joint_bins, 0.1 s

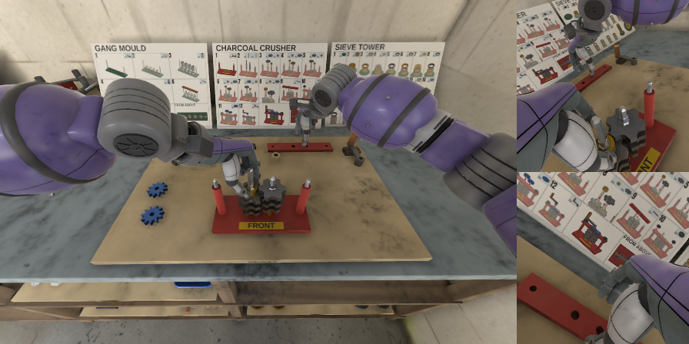R joints 108 31 -73 75 51 -69 44, 692 -143 63, 0 0 -100, 100 2 0, 52, tips 15 14 124, 23 81 125, 6 81 125, -10 40 66. L joints 113 50 -78 130 70 -60 61, 430 16 120, -17 -30 -94, -87 49 0, 11, tips 15 -29 124, 15 -65 125, 7 -46 62, -10 -43 55. Torso joints 365. Base. Head 0 45. Camera 187 0 406, 71 0 -71, 0 -100 0

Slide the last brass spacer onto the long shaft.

128 128 128 128 128 128 128 128 128 124 128 128 128 128 128 128 128 128 128 129 128 128 128 128 128 128 128 0 128 128 128 128 128 128 128 128 128 128 128 128 128 128 128 128 128 128
